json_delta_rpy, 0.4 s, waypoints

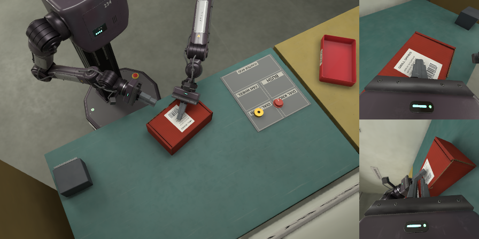R 468 -62 930, 91 36 -23, -8 -40 -91, 8. L 577 -12 879, 33 -74 -59, -92 -40 -1, 0. Base. Camera 989 -393 2078, -31 28 -91, 70 71 -2

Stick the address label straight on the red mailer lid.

{"right": {"position": {"x": 3.7, "y": -24.7, "z": 10.0}, "rotation": {"roll": -14.2, "pitch": -1.6, "yaw": 7.8}, "grip": 0.46}, "left": {"position": {"x": -14.1, "y": -0.1, "z": 5.0}, "rotation": {"roll": 0.9, "pitch": 0.7, "yaw": 0.9}}, "base": {"forward": -0.3, "left": 0.2, "turn_left": 0.0}}
